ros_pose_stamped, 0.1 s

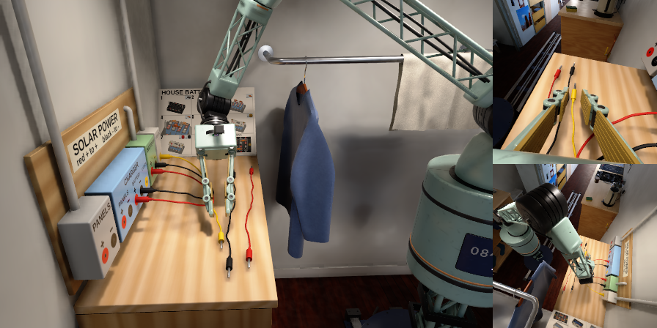R 241 -692 75, 69 28 -66, 38 -93 0, 31. Base. Camera 935 -405 541, -87 -26 -41, -28 96 -2
pose: {position: {x: 0.2412, y: -0.6923, z: 0.0751}, orientation: {x: -0.895, y: -0.175, z: -0.402, w: 0.077}}
gripper: {position: 0.0306}
base: {forward: 0.0000, left: 0.0000, turn_left: 0.000}

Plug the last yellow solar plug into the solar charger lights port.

pose: {position: {x: 0.2414, y: -0.6922, z: 0.0711}, orientation: {x: -0.897, y: -0.173, z: -0.401, w: 0.074}}
base: {forward: 0.0000, left: -0.0001, turn_left: 0.001}
